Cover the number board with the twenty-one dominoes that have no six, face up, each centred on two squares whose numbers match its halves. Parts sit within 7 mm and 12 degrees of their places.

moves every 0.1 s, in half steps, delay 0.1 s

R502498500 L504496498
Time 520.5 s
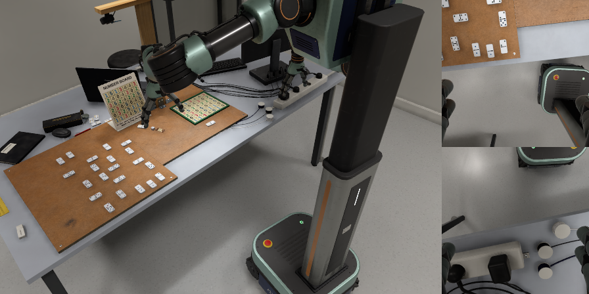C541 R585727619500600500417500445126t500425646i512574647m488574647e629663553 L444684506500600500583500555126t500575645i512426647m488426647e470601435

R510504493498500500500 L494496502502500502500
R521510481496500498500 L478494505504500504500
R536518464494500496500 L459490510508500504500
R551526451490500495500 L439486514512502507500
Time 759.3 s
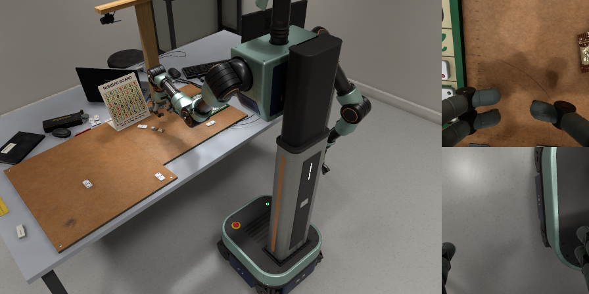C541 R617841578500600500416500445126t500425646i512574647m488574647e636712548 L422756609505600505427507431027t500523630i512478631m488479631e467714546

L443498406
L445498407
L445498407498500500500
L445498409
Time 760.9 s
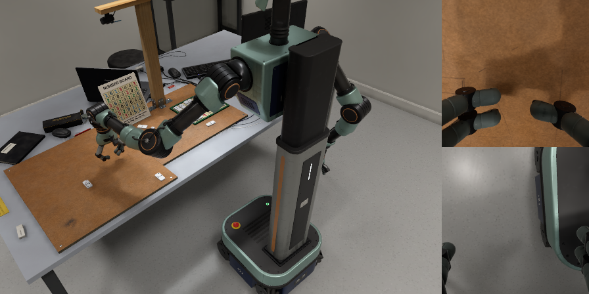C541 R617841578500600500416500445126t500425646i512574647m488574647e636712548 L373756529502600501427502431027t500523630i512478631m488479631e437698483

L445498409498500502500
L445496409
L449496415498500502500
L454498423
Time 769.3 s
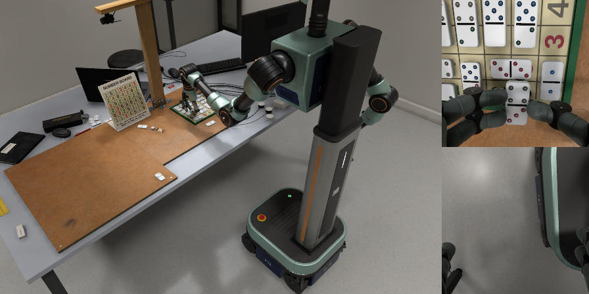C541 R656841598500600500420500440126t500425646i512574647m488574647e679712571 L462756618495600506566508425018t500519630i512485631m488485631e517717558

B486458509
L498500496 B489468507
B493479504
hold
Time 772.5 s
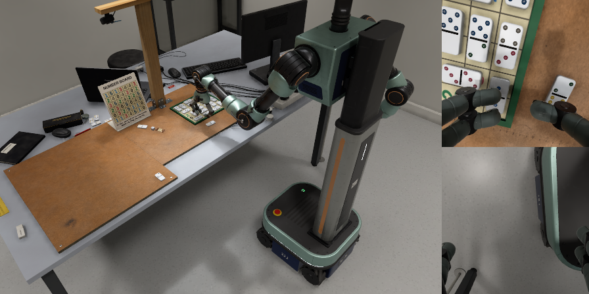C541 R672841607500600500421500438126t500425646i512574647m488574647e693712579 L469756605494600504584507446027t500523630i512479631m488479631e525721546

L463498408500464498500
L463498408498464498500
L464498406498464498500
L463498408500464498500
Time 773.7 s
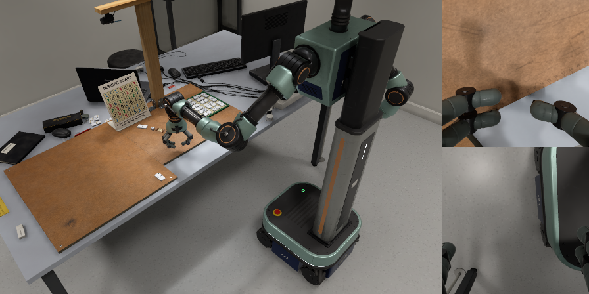C541 R672841607500600500421500438126t500425646i512574647m488574647e693712579 L445756544498600499597502525027t500523630i512479630m488479631e505698491

L463498408500464500500
L463498408500464500500
L463498408502464498500
L465496414502466498500
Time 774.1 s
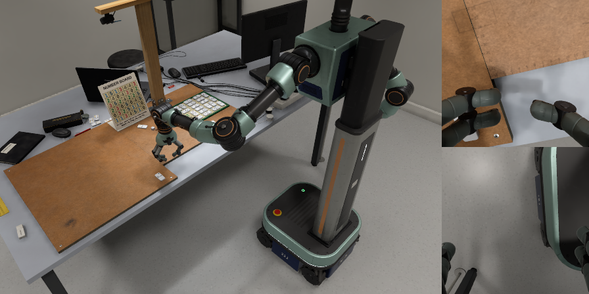C541 R672841607500600500421500438126t500425646i512574647m488574647e693712579 L436756524499600500587501550027t500523630i512479630m488479631e503686481

L468496424500470500500
L477498443500478500500
L486498461500484500500
L495498482
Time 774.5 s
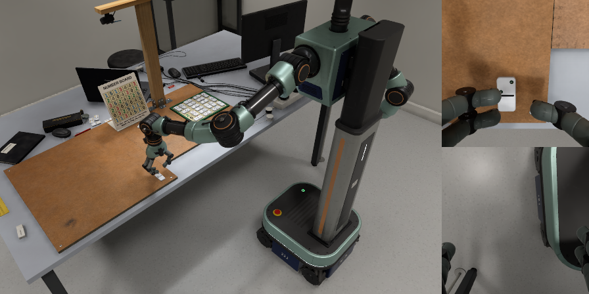C541 R672841607500600500421500438126t500425646i512574647m488574647e693712579 L430756509500600501574499567027t500523630i512479630m488479631e502681479

hold
hold
hold
hold
hold
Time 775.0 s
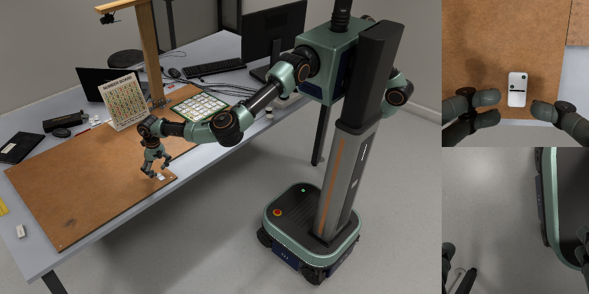C541 R672841607500600500421500438126t500425646i512574647m488574647e693712579 L430756508500600500573499568027t500523630i512479630m488479631e502680479

L502498504
hold
hold
hold
L502518502
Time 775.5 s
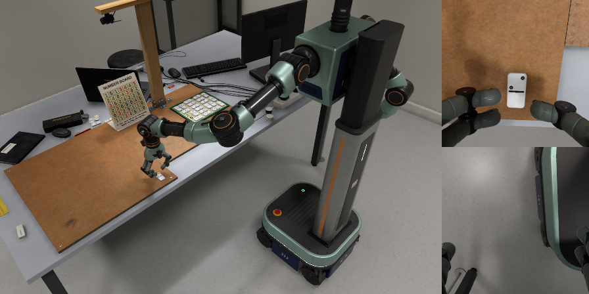C541 R672841607500600500421500438126t500425646i512574647m488574647e693712579 L430756508500600500573499568027t500523630i512479630m488479631e502681480

L502536502
L502536502
L502526500
L502512500
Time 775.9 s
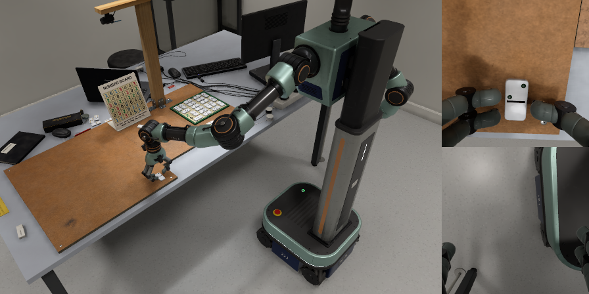C541 R672841607500600500421500438126t500425646i512574647m488574647e693712579 L430763509501600501573499568027t500523630i512479630m488479631e503687483

L502502500
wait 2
Lt500495499i500505500m500506499
hold
Lt500495500m500505500
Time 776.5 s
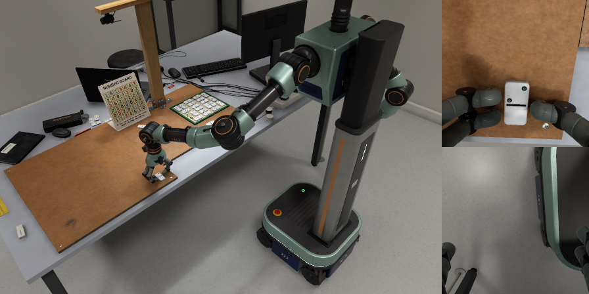C541 R672841607500600500421500438126t500425646i512574647m488574647e693712579 L430764508500600500573499568023t500521630i512481630m488481631e503688483

Lt500497500i500505500m500505500
Lt500502500i500505500m500500501
Lt500501499i500500499m500501499
Lt500498498i500501499m500502499
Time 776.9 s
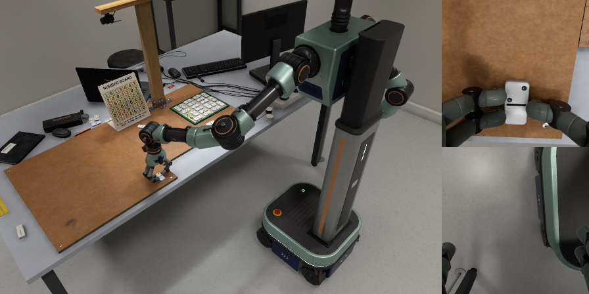C541 R672841607500600500421500438126t500425646i512574647m488574647e693712579 L430764508500600500573500568018t500520630i512485631m488484631e503688483

Lm500502498
L502494500t500496499i500502499m500503499
L502486502
L503476510
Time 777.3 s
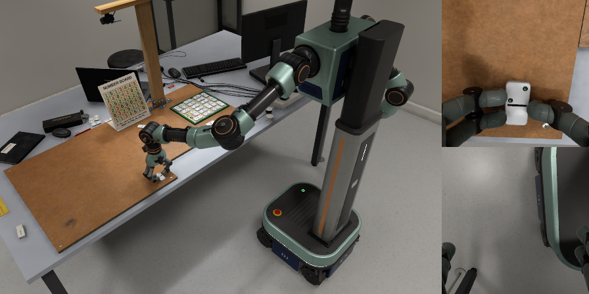C541 R672841607500600500421500438126t500425646i512574647m488574647e693712579 L430763508500600500573499568018t500519630i512484630m488485630e503687482

L506470526t500496498i500503499
L513470551
L518474573
L523480591502500498500
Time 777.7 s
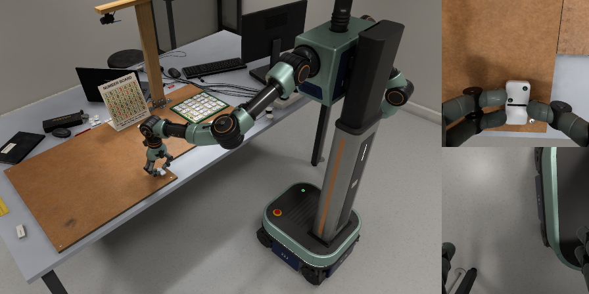C541 R672841607500600500421500438126t500425646i512574647m488574647e693712579 L432758516500600500573500568018t500519630i512484630m488485631e502687483

L524486602
L524492608
L524496608500500498500
L526498608502500498500
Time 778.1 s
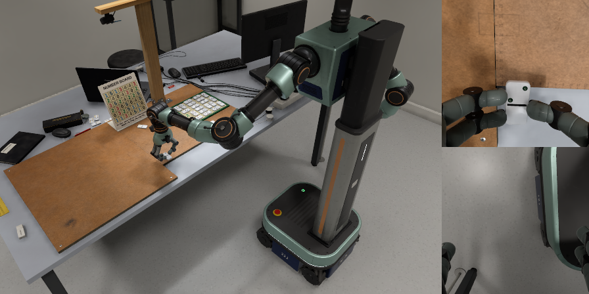C541 R672841607500600500421500438126t500425646i512574647m488574647e693712579 L436756538501600501573498568018t500519630i512485630m488485631e502699497

L526498606502500498500
L524498604
L526498608502500498500
L526498606
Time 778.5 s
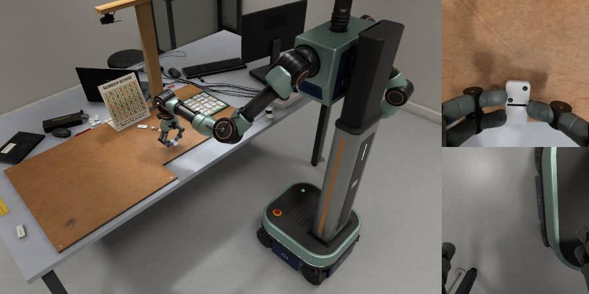C541 R672841607500600500421500438126t500425646i512574647m488574647e693712579 L441756561503600503573496568018t500519630i512485630m488485631e504708516

L526498606
L526498606502500498500
L524498606
L524498606
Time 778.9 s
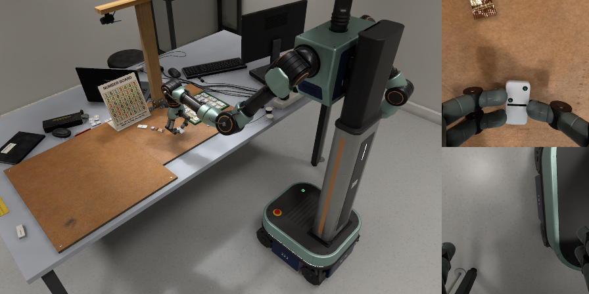C541 R672841607500600500421500438126t500425646i512574647m488574647e693712579 L447756585504600504573494568018t500519630i512485630m488485631e507710537

L526498604502500500500
L524498602502500498500
L522496595
L519496579502500500500
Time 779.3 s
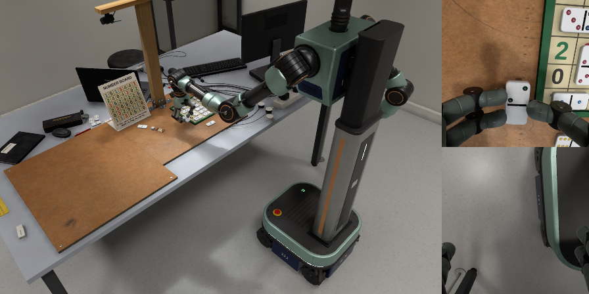C541 R672841607500600500421500438126t500425646i512574647m488574647e693712579 L451756607506600504573493568018t500519630i512485630m488485631e509706556

L515498553
L508498529
L503498512
hold
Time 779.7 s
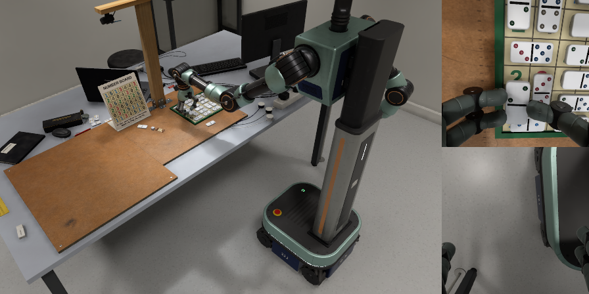C541 R672841607500600500421500438126t500425646i512574647m488574647e693712579 L454756618505600505573493568017t500519630i512485630m488485631e510703562

hold
hold
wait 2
L500498494
hold
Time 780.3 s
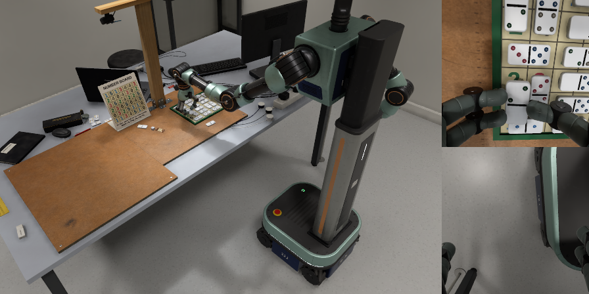C541 R672841607500600500421500438126t500425646i512574647m488574647e693712579 L454756618505600505573493568017t500519630i512485630m488485631e510703562

hold
hold
L500512498
L500524498500498498500
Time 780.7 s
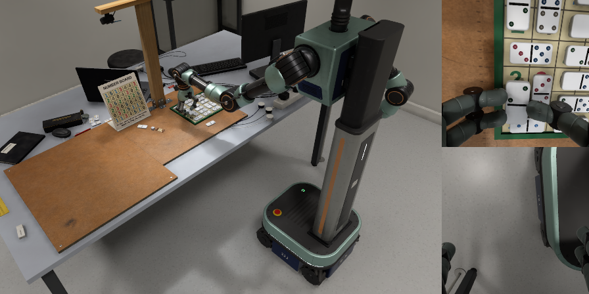C541 R672841607500600500421500438126t500425646i512574647m488574647e693712579 L454757617505600505573492568017t500519630i512485630m488485631e510703562

L500528498
L500520500
L502510500
L502502500
